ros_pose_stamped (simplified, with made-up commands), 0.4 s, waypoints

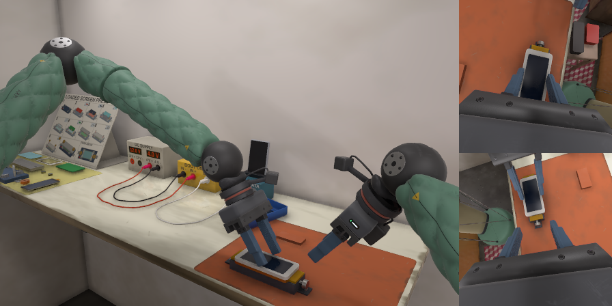R 697 -22 965, -23 57 -79, 93 37 0, 57. L 654 86 911, 20 -52 -83, -93 -37 0, 46. Camera 234 -439 1297, 51 82 -25, 85 -53 0
right_pose: {position: {x: 0.6966, y: -0.0223, z: 0.9650}, orientation: {x: -0.531, y: -0.783, z: -0.180, w: 0.268}}
right_gripper: {position: 0.0575}
left_pose: {position: {x: 0.6543, y: 0.0857, z: 0.9111}, orientation: {x: 0.792, y: -0.537, z: 0.240, w: 0.164}}
left_gripper: {position: 0.0457}

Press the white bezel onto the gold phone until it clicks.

right_pose: {position: {x: 0.6952, y: -0.0223, z: 0.9662}, orientation: {x: -0.531, y: -0.784, z: -0.180, w: 0.267}}
left_pose: {position: {x: 0.6538, y: 0.0855, z: 0.9132}, orientation: {x: 0.792, y: -0.538, z: 0.240, w: 0.163}}
